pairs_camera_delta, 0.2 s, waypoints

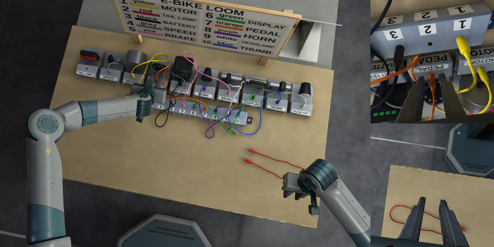R 359 240 1250, -3 39 92, -98 -19 5, 28. L -120 -171 1510, 12 -42 90, -98 -18 5, 28. Base. Camera 2308, -1 -22 -98

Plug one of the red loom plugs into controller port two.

R: position x=-8 y=-39 z=+44 rotation rx=-8.5 ry=+2.0 rz=+23.2 | L: position x=-10 y=+31 z=-71 rotation rx=+0.1 ry=+0.0 rz=+0.4 | base forward=+0 left=+1 turn_left=+0.0
